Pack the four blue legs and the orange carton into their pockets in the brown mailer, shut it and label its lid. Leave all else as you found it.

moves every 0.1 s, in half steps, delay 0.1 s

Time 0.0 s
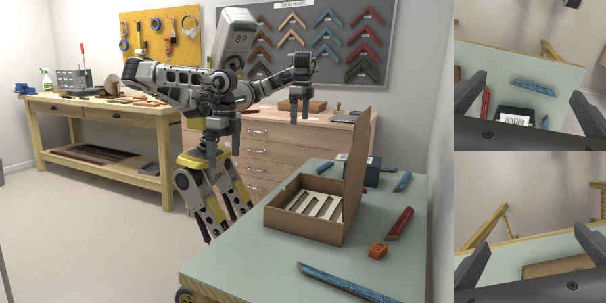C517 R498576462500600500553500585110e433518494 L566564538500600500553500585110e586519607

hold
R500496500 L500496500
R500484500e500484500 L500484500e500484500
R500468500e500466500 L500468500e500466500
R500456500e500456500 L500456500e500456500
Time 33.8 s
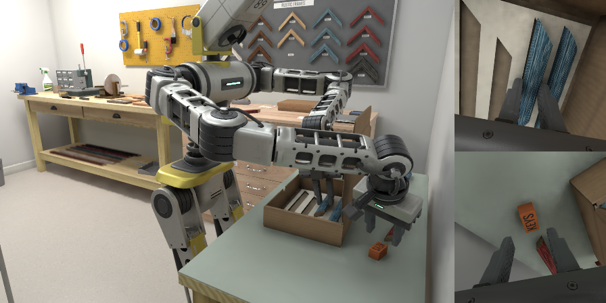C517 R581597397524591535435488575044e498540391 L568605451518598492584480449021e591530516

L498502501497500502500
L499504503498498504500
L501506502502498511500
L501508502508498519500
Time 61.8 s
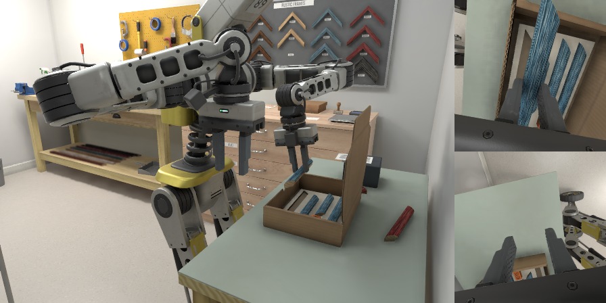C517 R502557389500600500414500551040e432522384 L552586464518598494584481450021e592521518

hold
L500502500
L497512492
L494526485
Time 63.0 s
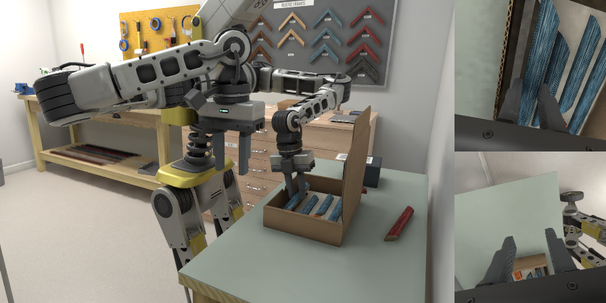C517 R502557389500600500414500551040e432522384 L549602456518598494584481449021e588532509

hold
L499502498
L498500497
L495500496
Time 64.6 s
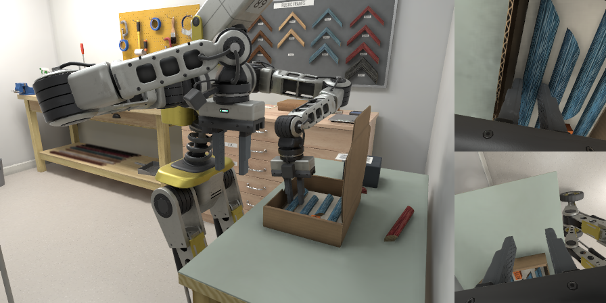C517 R502557389500600500414500551040e432521385 L548606455509600496586490449021e589535511

L500504500507500514500
hold
hold
hold
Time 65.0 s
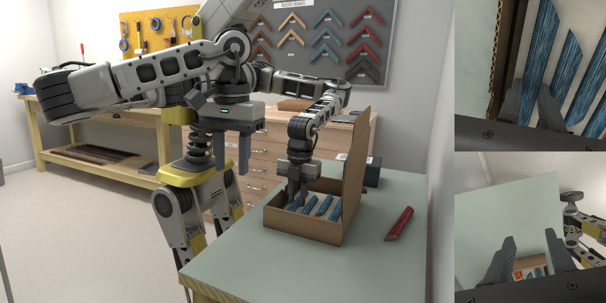C517 R502557389500600500414500551040e432521385 L548606454500600501586500449021e589536512

L502500499500500500510
L500500500500500500508
hold
hold
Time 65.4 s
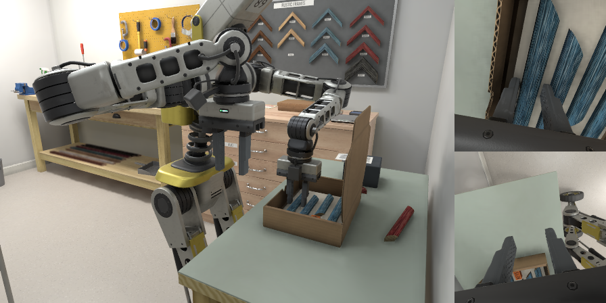C517 R502557389500600500414500551040e432521385 L548606455500600501586500449029e589536512

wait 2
L500492500
L502480499
L504464502
L507452507
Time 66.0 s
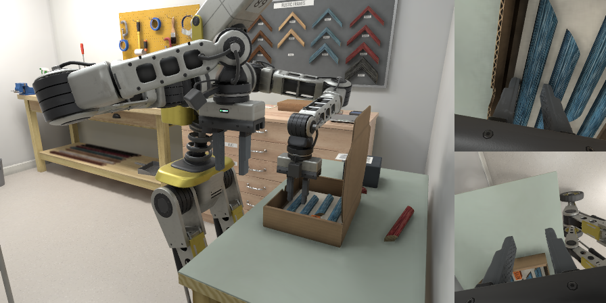C517 R502557389500600500414500551040e432521385 L549603455500600501586500449029e589535512

L522444519
L543438534
L560440548500502500500e529458570
L570446556e525460582
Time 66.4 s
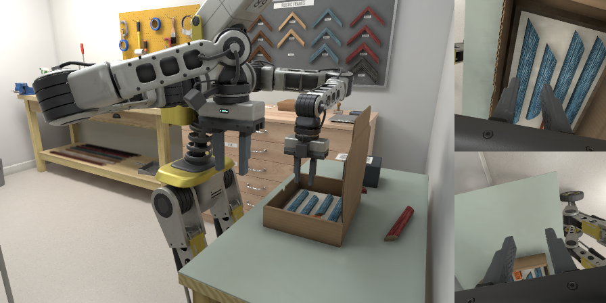C517 R502557389500600500414500551040e432522384 L557589462500600500586500449029e594526523

L575448560
L578450560
L577452559502502499515
L580450557
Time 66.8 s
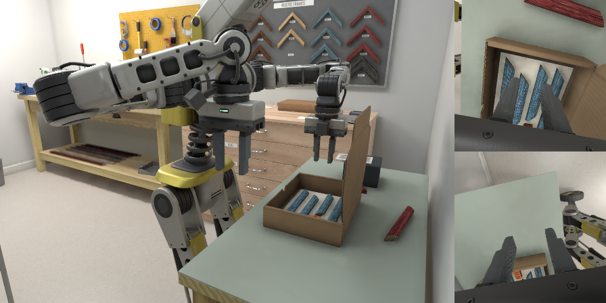C517 R502557389500600500414500551040e432522384 L572579473500600500586500448035e597521538

L582450553
L585450546
L588448529
L589446506500502500500e496474508
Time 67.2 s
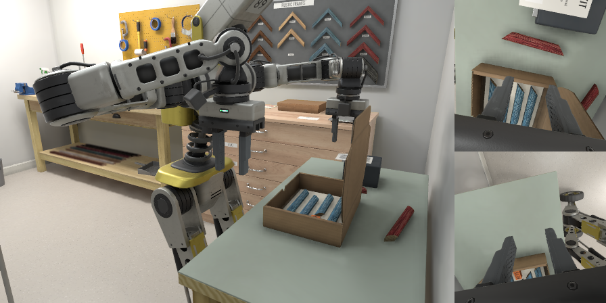C517 R502557389500600500414500551040e432522384 L591568484500600500585500448044e597518555

L586450484500504500500
L575454468502504499500
L560464464502504499500
L542476469
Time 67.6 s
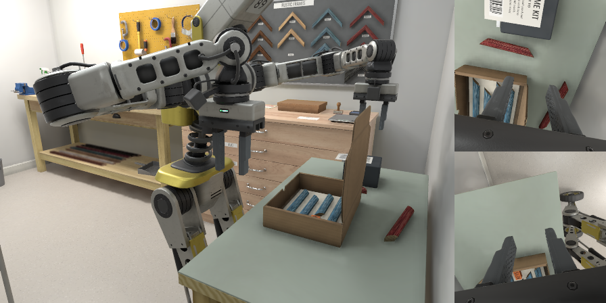C517 R502557389500600500414500551040e432522384 L610556479500600501584501445044e597512549

L522486480499502498500
hold
L502500499
hold
hold
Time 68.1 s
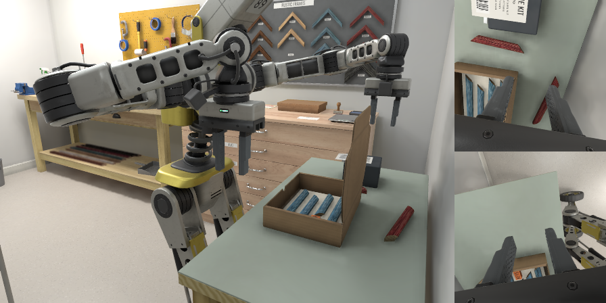C517 R502557389500600500414500551040e432522384 L613554477500600500583500445044e596512546

B496500501
B484500505
B468500510
B455499513
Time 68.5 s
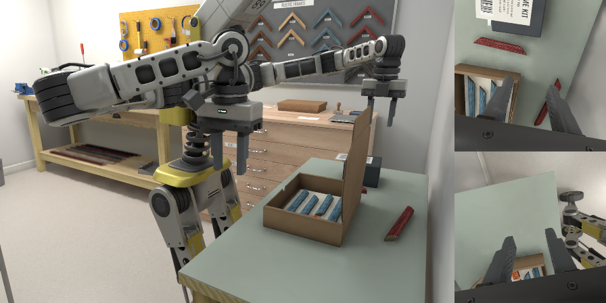C517 R498558393500600501413499550040e429522388 L608555482500600501584500446044e590512551

B450499515
B453499514
B463500511
B478500507
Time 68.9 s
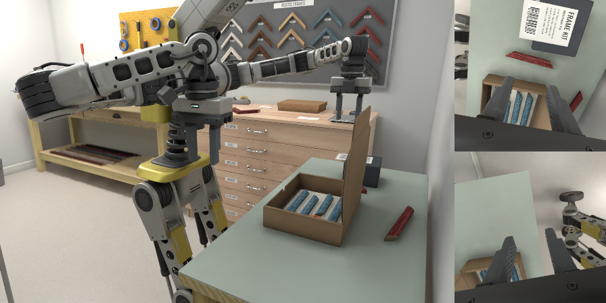C517 R485557406500600500411500546040e417522397 L591554499501600500586500449044e571512567

hold
hold
hold
hold
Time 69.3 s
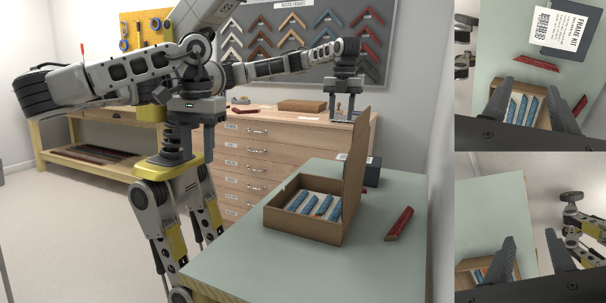C517 R485557406500600500411500546040e416522397 L590555500500600500587500450044e570512569

hold
hold
hold
R515496498 L505492490500500500496
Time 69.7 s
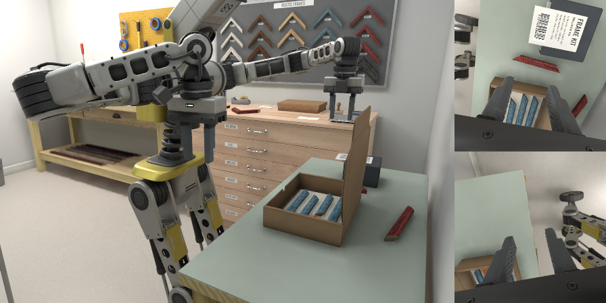C517 R485557406500600500411500546040e416522397 L590555500500600500586500450044e570512568

R533492497 L510484478
R558488491502502499500 L517476459498500501500
R579482488 L527470444
R595478487502502499500 L536472427497500502500
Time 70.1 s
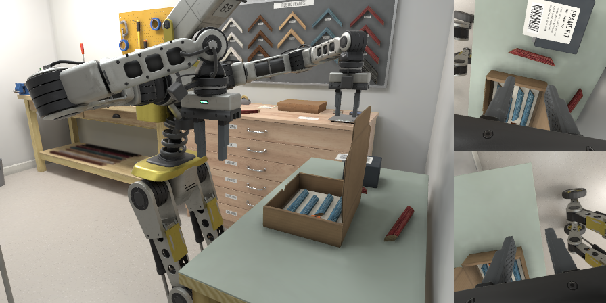C517 R494555405500600501411500546040e423521395 L593550494500600499587500450040e570510563

R607476487 L541480417497502502500
R613476486501502497500e610480504 L535498423
R612476484501504497500e603476513 L525514433498500501500
R610476485501504497500e604478521 L513524455
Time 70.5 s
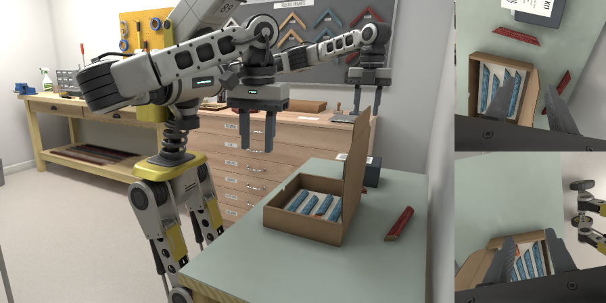C517 R521549401501600503412499548040e452517395 L601548475497600498586501449040e564509535

R611478487501502497500e607478531 L502526473499500498500
R614484487501502497500e605478542 L500516488
R612492489501502497500
R602506490
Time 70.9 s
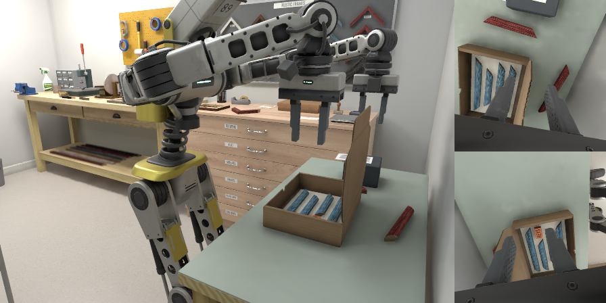C517 R545546399502600505413499550040e476512404 L602552472498600497586500449040e563510532

R587518497499502498500
R560526503 L500500500
R535528507
R514518503
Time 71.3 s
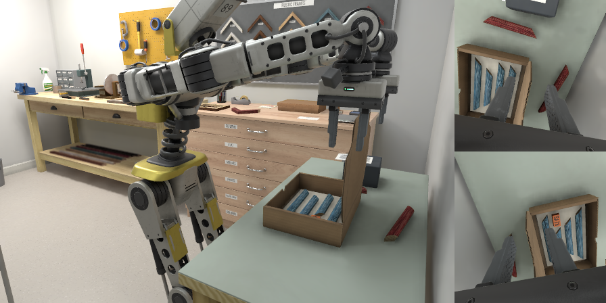C517 R559551400502600505414499551040e490513415 L602552472498600497586500449040e563510532

hold
hold
hold
R500500500
R502508503 L502508499
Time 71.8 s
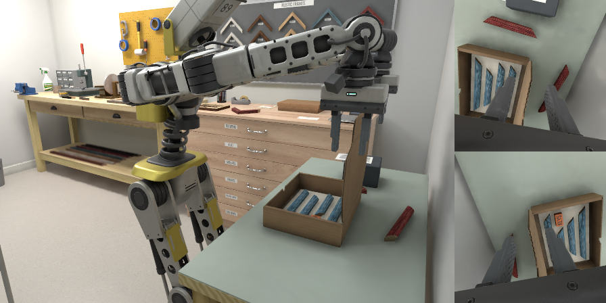C517 R559551400502600504414500551040e490513415 L602552472498600497586500449040e563510532

R507520512502500499500 L502520499
R510526517 L502526499
R509526515 L502526499
R507520512 L500518500
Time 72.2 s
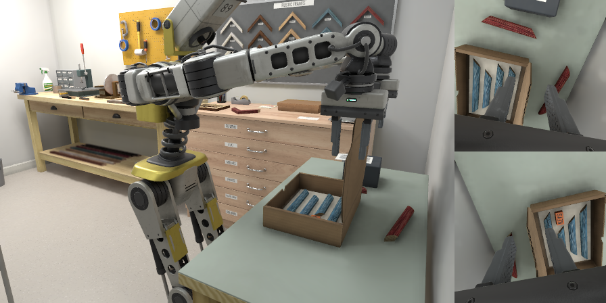C517 R561556402503600505414500551040e491516415 L602556472498600497586500449040e563513532

L500508500
hold
R500500500500500500496 L500500500500500500496
hold
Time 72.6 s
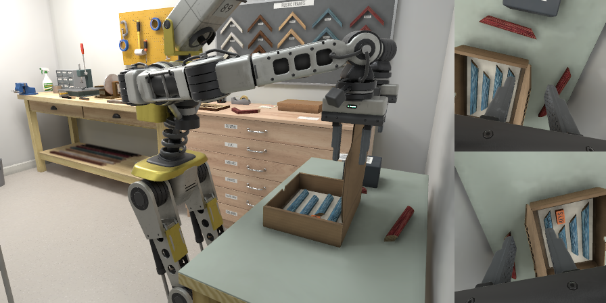C517 R562558404503600505414500551037e491517415 L602558472498600497586500449037e564513532

R500500500500500500496 L500500500500500500496
hold
R500500500500500500496 L500500500500500500496
hold
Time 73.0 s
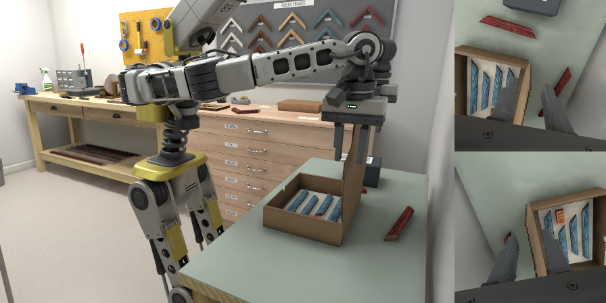C517 R562558404503600505414500551028e491517415 L602558471498600497586500449028e564513532

R500500500500500500496 L500500500500500500496
hold
R499500498500500500496 L500500500500500500496
hold
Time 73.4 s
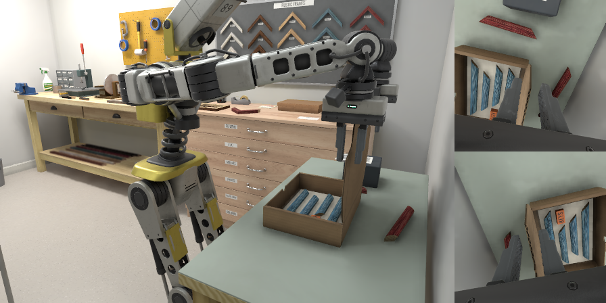C517 R562558404503600505414500551024e491517415 L602558471498600497586500449024e564513532

R500500500500500500496 L500500500500500500496
hold
R500500500500500500496 L500500500500500500496
hold
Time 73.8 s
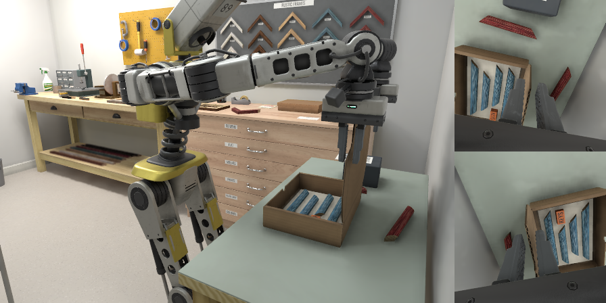C517 R562558403503600505414500551012e491517415 L602558471498600497586500449012e564513532

R500500500500500500497 L500500500500500500497
hold
R500500500500500500497 L500498500500500500497
hold
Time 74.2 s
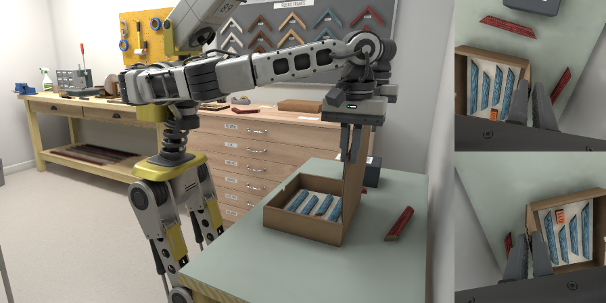C517 R562558403503600505414500551002e491517415 L602558472498600497586500449002e564513532

hold
hold
R500500500500500500497 L500500500500500500497
L500500500500498500500
R498500501499506498500 L498500501500494500500
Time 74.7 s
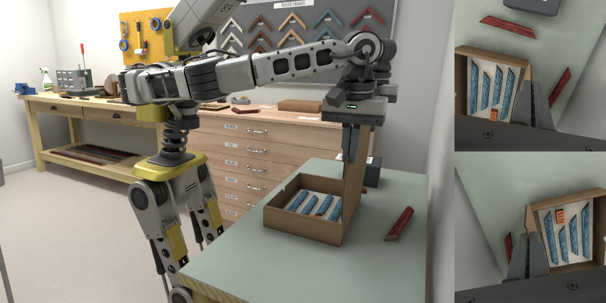C517 R562558403503600505414500551002e491517415 L602558471498600497586500449002e564513532

R497500502499514498506 L495500503499486498506
R493500504501526497500 L488500507498474497500
R491500508500536496500 L482500509496464498500e514490538
R487500510499546494500e466500471 L476500510495454496500e513490546
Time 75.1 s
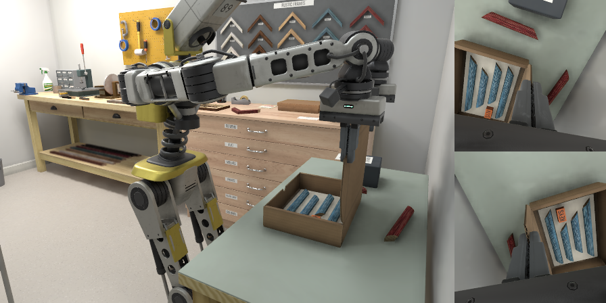C517 R561558404505600504422502563002e487518411 L600558472500600496593498463002e566513538

R483502515499556491500 L469502511494444494500
R480502517500564488500 L464504510489438493500
R479504520501568486500 L460506508488434491500
R478506522500570481500 L456508505483430491500
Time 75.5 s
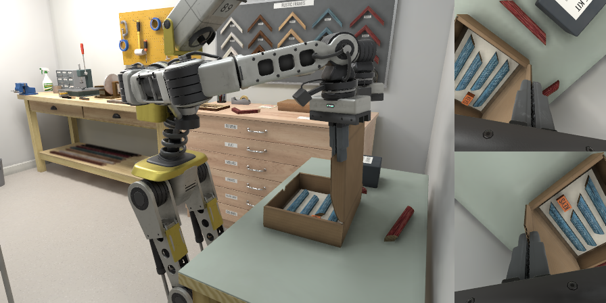C517 R557558407513599498456508589002e478519404 L593558475509599492600491504002e569512549

R476508526501570478500 L454510505480430491500e505494539
R474510527503568477500e453508477 L453514503478432490500e503496533
R474512527505566474500e458508481 L453516500475434489500e503500524
R476514526506560471500e459512483 L456520501473440490500e502504520
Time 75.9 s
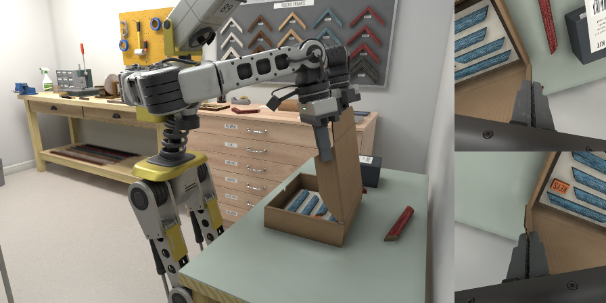C517 R551560413527596487507511599002e467521399 L583561476524596485583488555002e570512557

R476518526505554469500 L459522501470446490500e502506515
R476520526504546467500 L463524501469454488500
R475522524502536468500 L466526502473464486500
R476524522499524471500 L471528506476476484500
